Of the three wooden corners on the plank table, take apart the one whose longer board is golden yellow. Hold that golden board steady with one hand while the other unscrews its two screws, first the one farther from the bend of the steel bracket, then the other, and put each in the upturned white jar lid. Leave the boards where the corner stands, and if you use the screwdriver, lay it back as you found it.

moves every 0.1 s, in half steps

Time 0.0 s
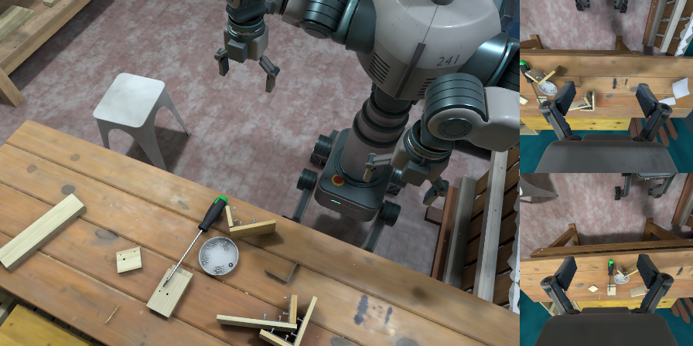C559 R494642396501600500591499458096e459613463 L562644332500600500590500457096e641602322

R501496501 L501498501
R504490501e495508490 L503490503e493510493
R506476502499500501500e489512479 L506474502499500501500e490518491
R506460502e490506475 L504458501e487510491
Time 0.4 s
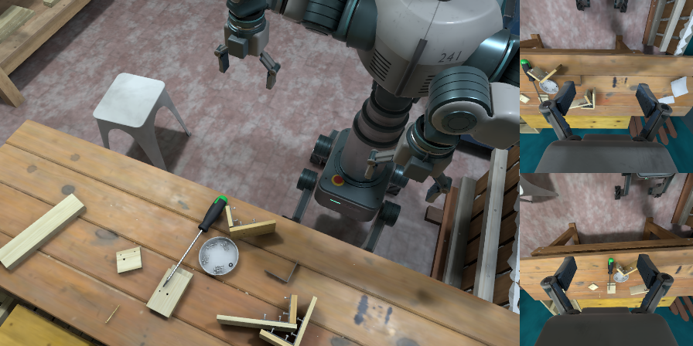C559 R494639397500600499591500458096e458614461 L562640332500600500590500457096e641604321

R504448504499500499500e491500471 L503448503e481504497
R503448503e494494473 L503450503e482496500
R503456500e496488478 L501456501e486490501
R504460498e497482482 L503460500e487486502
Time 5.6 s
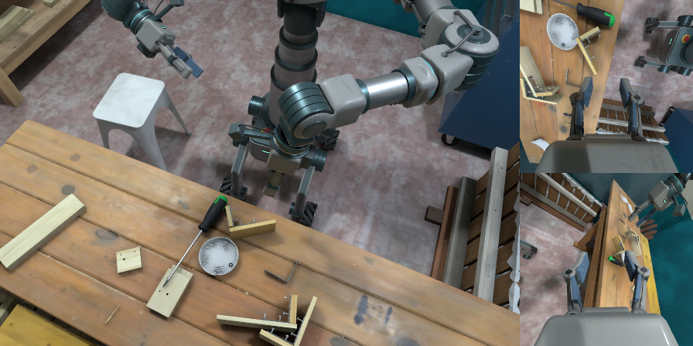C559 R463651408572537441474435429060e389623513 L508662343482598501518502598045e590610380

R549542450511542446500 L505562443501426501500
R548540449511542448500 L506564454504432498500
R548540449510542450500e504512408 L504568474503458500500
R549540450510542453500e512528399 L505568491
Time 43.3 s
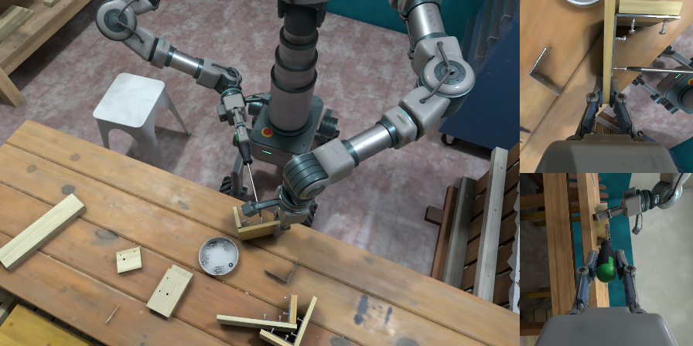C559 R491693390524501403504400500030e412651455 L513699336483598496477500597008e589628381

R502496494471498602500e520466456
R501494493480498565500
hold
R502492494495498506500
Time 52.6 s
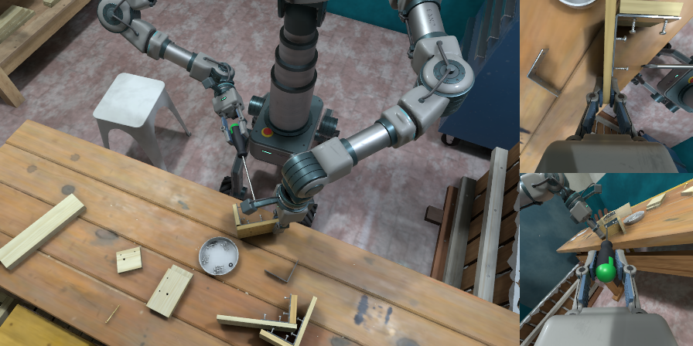C559 R486692395524499403413544478030e406662476 L512699337483599496479500598008e589628381

R497500503529500392500e501516520
R499500501528500393500
R499498501528500393500
R500500503528500393500e504516520
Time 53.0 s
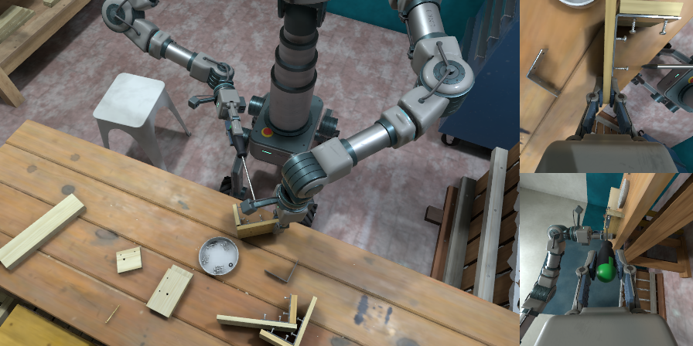C559 R485692395523500403485599496030e406666482 L512699337483599496479500598008e589628381

R501500501528500393500
R501500501528500393500
R501498501528500393500e506516521
R503498503528500393500
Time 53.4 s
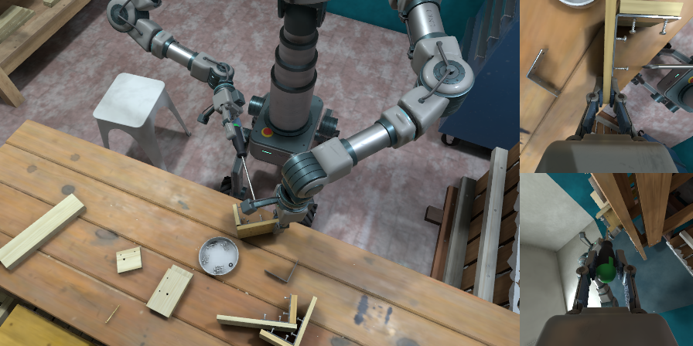C559 R485693395523501403562577515030e407670486 L512699337483599496479500598008e589628381

R503498503528500393500e507516519
R499498501526500392500
R497498500526500392500
R496498499528500393500e507512519
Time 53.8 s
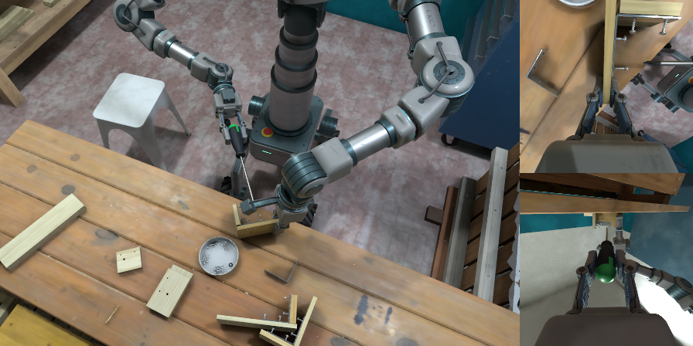C559 R485693395524501403597503524030e409674492 L512699337483599496479500598008e589628381

R496496496528500393500
R494494495528500393500
R493494496529500392500e508512521
R494494495526500392500
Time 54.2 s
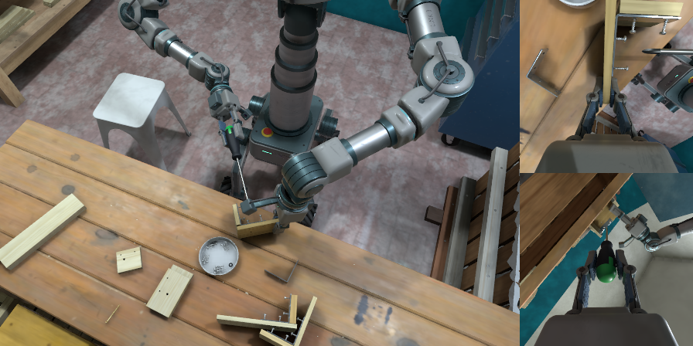C559 R483693394525502403566427516030e411676497 L512699337483599496479500598008e589628381

R497494492524500401500e532536539
R499496492515500438500e535536533
R498498493e522520514
R500498494500500497500e510508501
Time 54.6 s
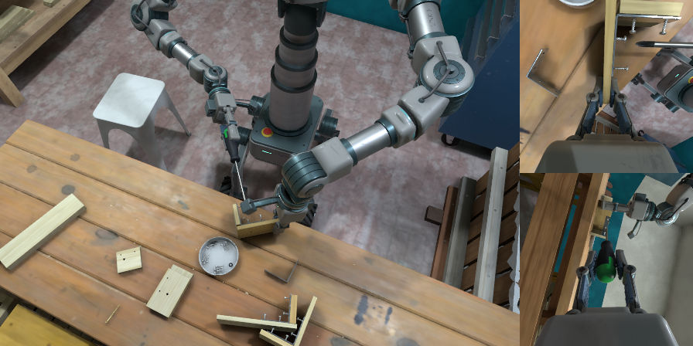C559 R483693392526500403534406509030e417682503 L512699337483599496479500598008e589628381

Re503502497
hold
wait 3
R503496503
hold
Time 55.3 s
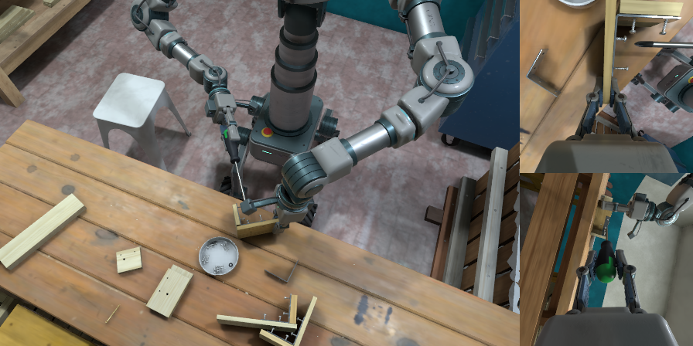C559 R483693391526500403534406509030e417682503 L512699337483599496479500598008e589628381

hold
hold
R500498497e505506497
R498498493e508510499
R499498492e511510499
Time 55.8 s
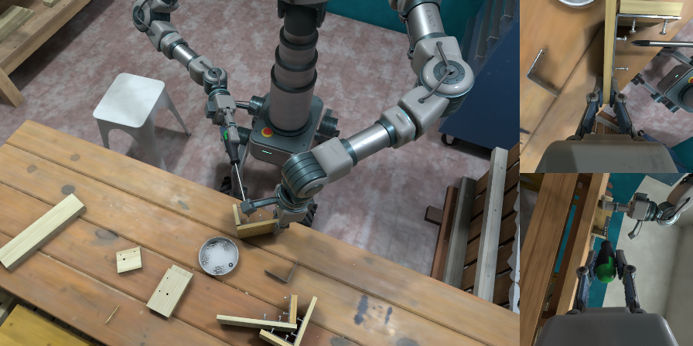C559 R483693390526500403534406509030e418683504 L512699337483599496479500598008e589629381

R500496494e511508499
Re507504501
R501498501
hold
hold
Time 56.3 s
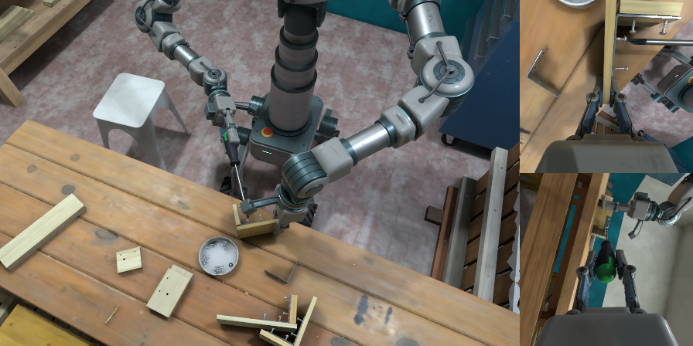C559 R483693390526500403534406509030e419684504 L512699337483599496479500598008e589628381

hold
R499498501e504504501
R499500501e509508505
R499500501e507506504
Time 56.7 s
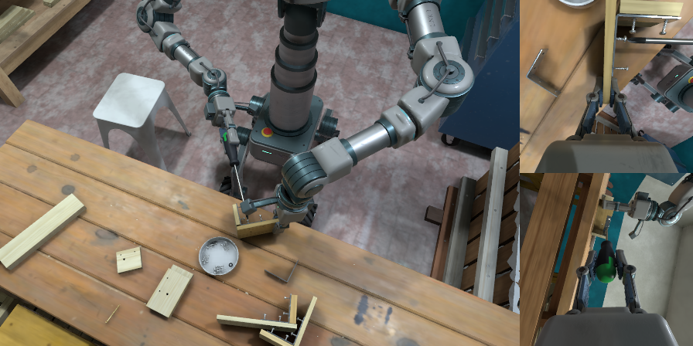C559 R483693390526500403534406509030e420685505 L512699337483599496479500598008e589628381

R500498503500500500500e503502500
Re501500499
R501496501
hold
Re506506500
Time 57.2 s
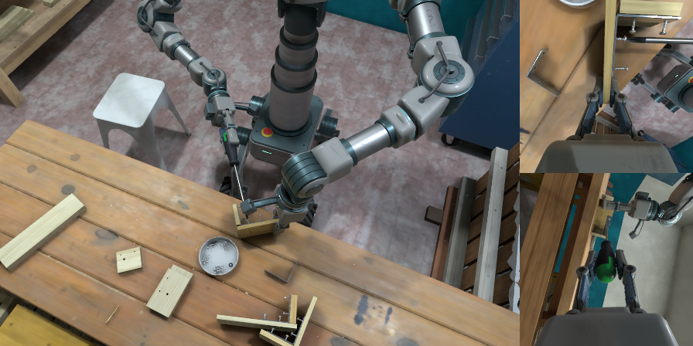C559 R483693390526501403534406508030e420685505 L512699337483599496479500598008e589628381

hold
R501496499e510508504
Re513510503
R503498497e514510502
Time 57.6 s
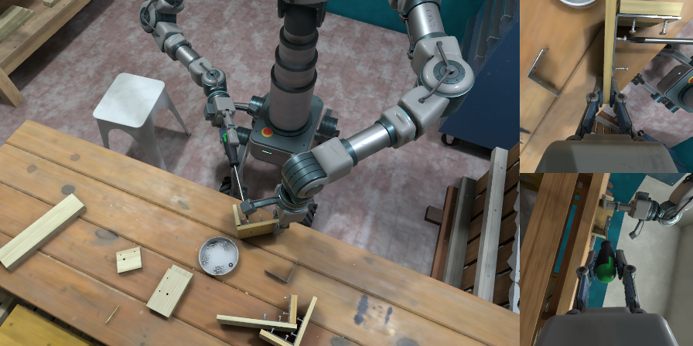C559 R483693389526501404534406509030e422687506 L512699337483599496479500598008e589628381

R503498497500502500500e514510499
R501496496e507504495
Re502502494
hold
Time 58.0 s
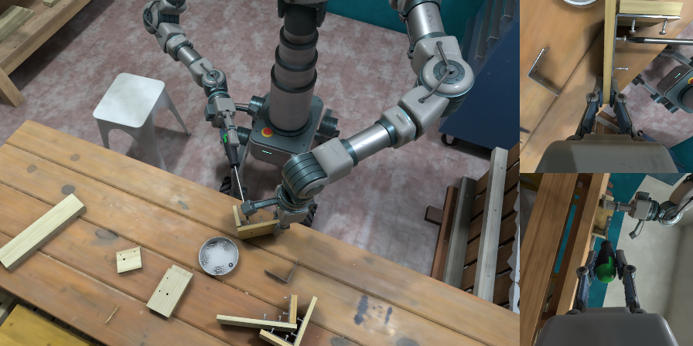C559 R483693389526500403533406509030e424688507 L512699336483599496478500598008e589628381

hold
hold
R499496504
R498496509e505504510
R501496508e511508512
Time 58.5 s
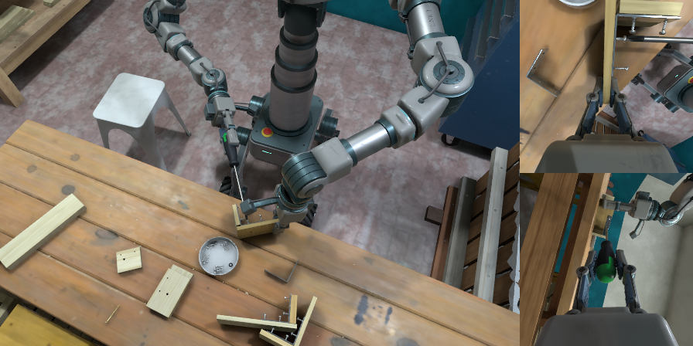C559 R483693389526501403534406508030e424688508 L512699337483599496479500598008e589628381

R503496505e510508506
Re507504501
hold
hold
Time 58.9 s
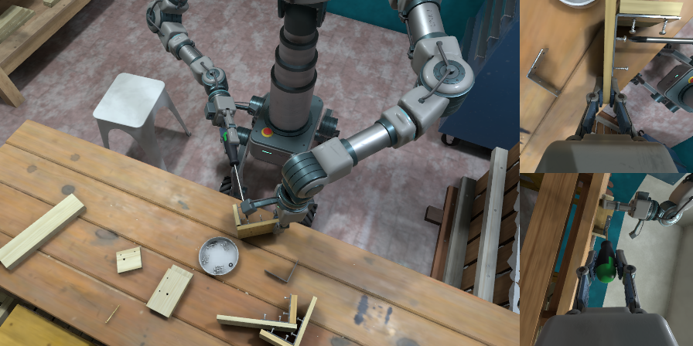C559 R483693390526501403534406508030e426689510 L512699337483599496479500598008e589628381

hold
R501498501e506504500
Re510508504
R501498501
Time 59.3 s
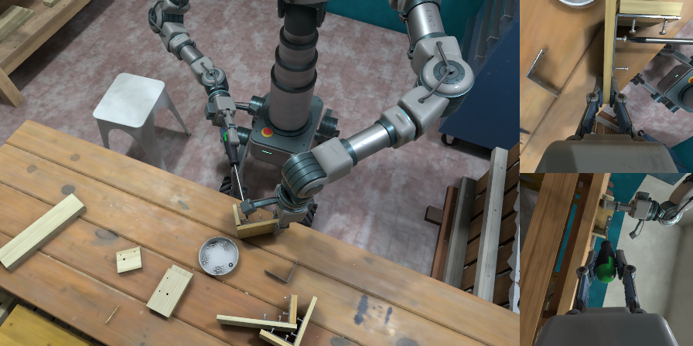C559 R483693390526501403534406508030e427690510 L512699337483599496479500598008e589628381

hold
hold
R499498501e504502501
R497500503e509504505
Re506504502
